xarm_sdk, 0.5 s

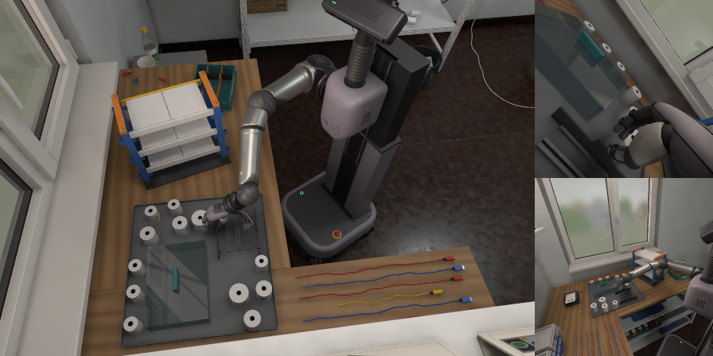R 639 61 88, 9 -5 -99, 88 -46 11, 15, tips 12 26 104, 19 53 105, 5 53 105, -8 33 55. Base. Camera 798 603 1207, -30 -45 -84, -83 56 0
arm.set_servo_cartesian([638.8, 61.1, 87.7, 173.9, 0.2, 62.4])
arm.set_gripper_position(156)
arm.move_thumb(12.2, 25.7, 104.0)
arm.move_index(19.4, 53.2, 105.3)
arm.move_middle(5.1, 52.9, 105.5)
arm.move_ring(-8.4, 33.5, 55.1)
base.move(0.0, 0.0, 0.0)

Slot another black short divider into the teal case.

arm.set_servo_cartesian([639.1, 60.3, 77.5, 173.9, 0.2, 62.4])
arm.set_gripper_position(158)
arm.move_thumb(12.4, 26.2, 104.3)
arm.move_index(19.4, 53.3, 105.3)
arm.move_ring(-8.4, 33.6, 54.9)
base.move(0.0, 0.1, 0.0)
